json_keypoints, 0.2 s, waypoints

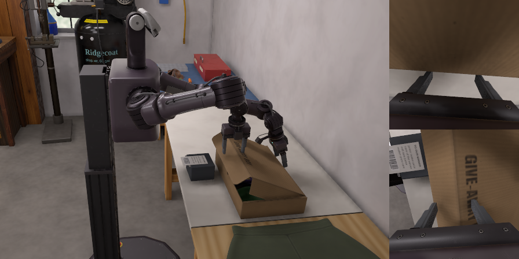R 448 -83 189, 1 7 -100, 100 1 1, 71. L 715 13 73, 31 1 -95, -1 100 1, 89. Base. Camera 47 -1327 902, 16 89 -43, 99 -16 4
{"right": {"points": [446.6, -91.3, 308.4, 402.3, -83.1, 188.2, 493.5, -82.2, 189.3]}, "left": {"points": [677.6, 11.5, 186.7, 714.3, 67.3, 73.0, 715.6, -42.2, 72.4]}, "base": [0.0, 0.0, 0.000]}

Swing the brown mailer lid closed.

{"right": {"points": [446.6, -91.1, 308.1, 402.2, -83.0, 187.9, 493.4, -82.1, 188.9]}, "left": {"points": [676.2, 10.9, 187.1, 713.0, 66.6, 73.4, 714.2, -42.9, 72.8]}, "base": [-0.1, 0.1, 0.000]}
